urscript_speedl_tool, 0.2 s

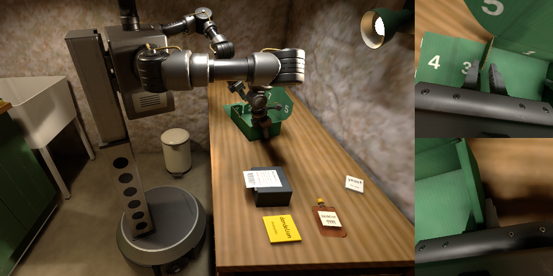R 264 576 865, 32 94 10, 28 0 -96, 9. L 194 493 1108, 52 85 8, 28 -8 -96, 20. Base. Camera 598, -1 56 83, 100 2 0

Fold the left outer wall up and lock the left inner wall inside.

speedl(in_tool([0.000, 0.000, 0.000, 0.00, 0.00, 0.00]), a=5) # right
rq_move(245) # right
speedl(in_tool([-0.024, -0.194, -0.062, -0.78, -0.35, -0.36]), a=5) # left
rq_move(228) # left
set_base([0.000, 0.000, 0.00])
